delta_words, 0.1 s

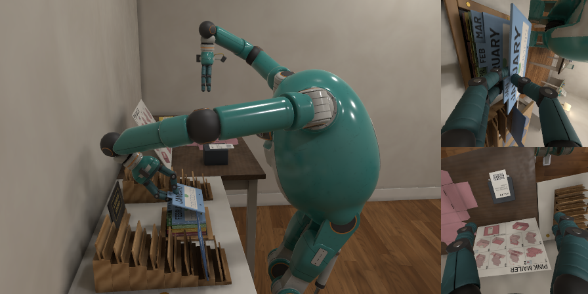R -57 208 1658, -1 100 0, -2 0 -100, 126, tips 0 -75 146, 12 74 147, -12 74 147. L -138 460 1080, 73 67 11, 67 -74 9, 0, tips 0 2 143, 12 -12 149, -12 -12 149. Base. Camera 576, 0 28 96, 100 -1 0

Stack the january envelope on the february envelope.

R right 0 L right 1 down 6 tipaway 0t500491496i500514494m500514494
